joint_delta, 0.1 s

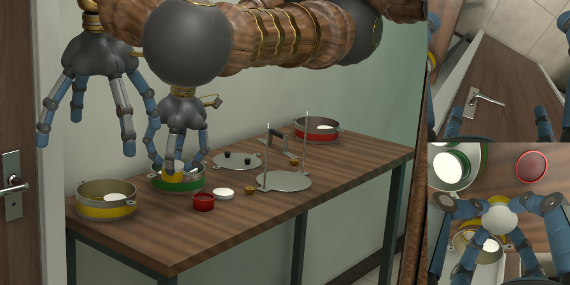R joints 11 88 -104 104 76 -78 -25, 582 118 116, 14 -1 -99, -51 85 -8, 46, tips 0 -31 178, 33 0 178, 0 34 178, -32 0 178. L joints 100 94 -79 132 100 -96 16, 414 501 321, 0 0 -100, -96 29 0, 195, tips 0 110 179, 110 0 179, 0 -110 179, -110 0 179. Torso joints 405. Camera -506 1327 711, 59 -74 -32, -77 -63 4

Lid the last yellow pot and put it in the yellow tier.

R439499502406480510415485t500529483i460500475m500459475r539501476 L501497495501495502500500i500500500r500500500 T505
